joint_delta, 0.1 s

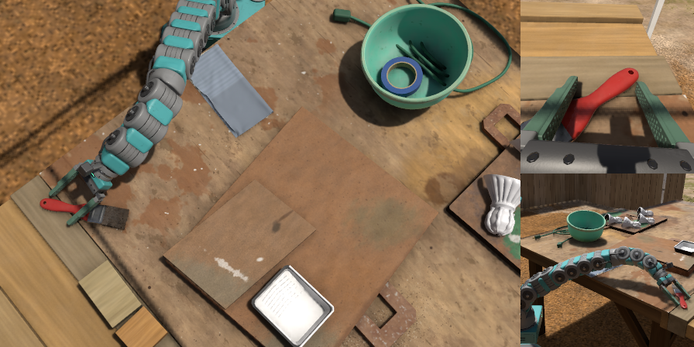R joints 5 19 2 5 -46 20 -130, 871 -308 817, 56 -69 -46, -79 -62 -3, 80. Torso joints 207. Camera 1216 117 2256, -31 4 -95, -5 100 6

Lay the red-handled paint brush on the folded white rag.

R500501500498500501502488
